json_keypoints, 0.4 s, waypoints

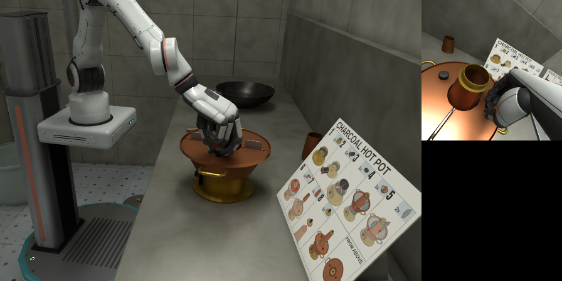R 622 -339 174, 4 6 -100, 100 -9 3, 15, tips 21 47 176, 34 82 178, 9 84 177, -15 61 79, -31 59 72. Base. Camera 722 -1215 593, -13 90 -41, 99 16 4
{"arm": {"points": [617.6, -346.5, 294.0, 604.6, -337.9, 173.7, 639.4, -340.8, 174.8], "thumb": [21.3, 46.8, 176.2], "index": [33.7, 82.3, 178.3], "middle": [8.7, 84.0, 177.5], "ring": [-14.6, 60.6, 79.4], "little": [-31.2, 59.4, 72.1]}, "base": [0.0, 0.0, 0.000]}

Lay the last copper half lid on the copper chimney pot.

{"arm": {"points": [616.4, -347.1, 293.1, 601.6, -338.2, 172.8, 640.3, -341.5, 174.0], "thumb": [21.4, 44.2, 176.3], "index": [34.2, 85.0, 178.6], "middle": [8.7, 85.3, 177.5], "ring": [-15.0, 61.1, 79.0], "little": [-30.6, 59.3, 72.2]}}
